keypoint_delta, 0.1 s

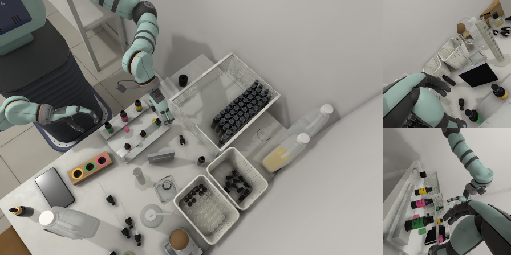R -282 817 338, 61 73 -30, 77 -48 41, 51, tips 13 8 104, 20 71 105, 5 71 105. L -33 778 366, 4 100 -6, -71 8 70, 55, tips 13 -5 105, 20 -72 105, 5 -73 106. Base. Camera 928, 9 92 38, 100 -9 0

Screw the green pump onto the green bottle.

R504513526499484469505491485t500499500i500501500m500501500 L496515495497495515483506513t500498500i500501500m500501499 B500500500
